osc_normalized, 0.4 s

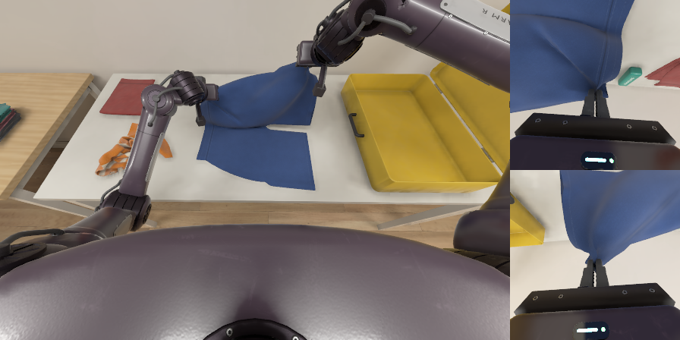R 652 -165 306, 75 0 -66, 0 100 0, 4. L 669 175 182, 75 0 -67, 1 100 0, 3. Base. Head 0 62. Camera 121 0 615, 47 0 -88, 0 -100 0

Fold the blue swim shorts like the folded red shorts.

[0.000, 0.000, 0.002, 0.000, 0.000, 0.000, 1.00, 0.000, 0.000, 0.000, 0.000, 0.000, 0.000, 0.99, 0.000, 0.000, 0.000, 0.000, 0.000]
